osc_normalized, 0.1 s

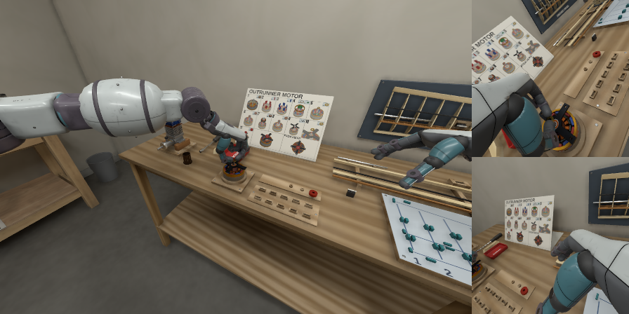R 773 -146 177, -18 65 -74, 97 26 -1, 119, tips 21 -14 152, 30 130 154, 6 130 154. L 719 304 81, -1 -2 -100, -87 50 0, 1, tips 24 -41 133, 27 -71 135, 9 -55 81. Base. Head 29 32. Camera 253 43 437, 74 40 -54, 48 -88 0

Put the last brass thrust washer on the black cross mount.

[0.000, 0.000, 0.000, 0.000, 0.000, 0.000, -1.00, 0.000, 0.000, 0.000, 0.000, 0.000, 0.000, 0.000, 0.000, 0.000, 0.000, 0.000, -0.009, 0.000, 0.000, 0.000, 1.00, 0.000, 0.000, 0.000, 0.000, 0.000, 0.000, 0.000, 0.000, 0.000, 0.000, 0.000, 0.000, 0.000, 0.000]
